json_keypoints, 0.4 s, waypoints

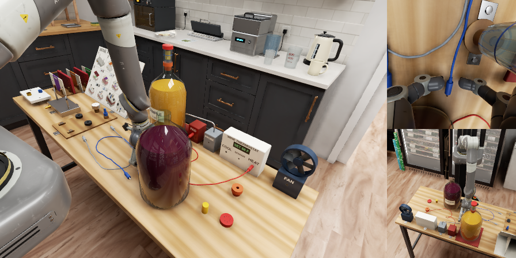R 535 103 5, 10 -7 -99, 99 -6 10, 24, tips 0 -25 157, 30 125 157, 0 23 160, -30 125 157. Base. Camera 53 -359 610, 72 40 -56, 52 -85 6
{"arm": {"points": [523.2, 111.1, 124.3, 513.0, 104.5, 2.9, 556.7, 101.8, 7.4], "thumb": [0.0, -24.5, 157.0], "index": [30.3, 125.0, 156.6], "middle": [0.0, 22.7, 160.2], "ring": [-30.3, 124.9, 156.8]}, "base": [0.0, 0.0, 0.000]}

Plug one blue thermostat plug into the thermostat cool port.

{"arm": {"points": [523.0, 110.8, 123.7, 518.2, 103.9, 2.8, 551.6, 101.9, 6.3], "thumb": [0.0, -20.1, 158.2], "index": [30.3, 125.4, 156.9], "middle": [0.0, 16.0, 160.2], "ring": [-30.3, 125.1, 157.0]}, "base": [0.1, 0.0, 0.000]}
